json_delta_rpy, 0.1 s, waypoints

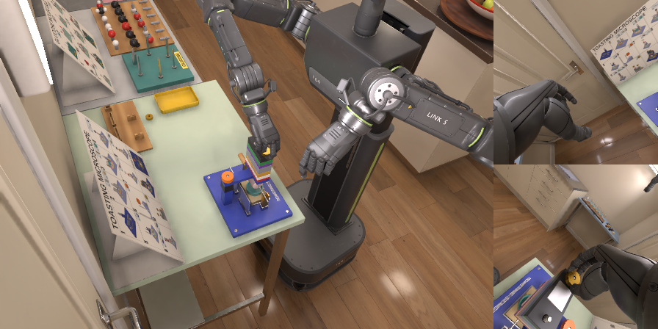R 418 72 244, 0 0 -100, 5 100 0, 14, tips 3 27 103, 22 51 105, 4 55 105, -8 34 48, -18 34 43. L 471 280 420, 0 0 -100, -100 4 0, 33, tips 13 -8 105, 12 -70 105, 5 -37 62, -9 -34 56, -18 -32 50. Base. Camera 926 605 1046, -41 -50 -76, -81 58 6

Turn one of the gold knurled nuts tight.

{"right": {"position": {"x": 0.3, "y": -0.4, "z": -0.5}, "rotation": {"roll": -0.1, "pitch": 0.1, "yaw": -6.4}, "grip": 0.01, "thumb": {"thumb_x": 21.6, "thumb_y": 27.7, "thumb_z": -12.8}, "index": {"index_x": -5.4, "index_y": -15.2, "index_z": -6.5}, "middle": {"middle_x": 0.3, "middle_y": -16.6, "middle_z": -7.7}, "ring": {"ring_x": 0.0, "ring_y": 0.8, "ring_z": -0.7}, "little": {"little_x": 0.0, "little_y": 1.0, "little_z": -1.1}}, "left": {"position": {"x": 0.5, "y": -0.5, "z": -0.1}, "thumb": {"thumb_x": -0.1, "thumb_y": -0.4, "thumb_z": 0.0}, "index": {"index_x": 0.0, "index_y": -0.1, "index_z": 0.0}, "middle": {"middle_x": 0.0, "middle_y": 0.0, "middle_z": 0.1}, "ring": {"ring_x": 0.0, "ring_y": 0.0, "ring_z": 0.1}, "little": {"little_x": 0.8, "little_y": 0.2, "little_z": -0.6}}, "base": {"forward": 0.2, "left": -0.2, "turn_left": 0.0}}
